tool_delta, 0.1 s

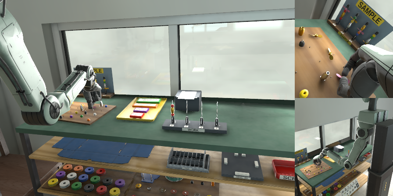R -322 456 1229, -1 100 5, 1 -5 100, 0, tips 22 44 129, 25 66 131, 8 52 83, -14 49 73. Base. Camera 466, -2 32 95, 100 6 0

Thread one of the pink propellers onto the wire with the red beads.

R500500499500500500501t501503499i500497499m500500499r500501498 B500500500
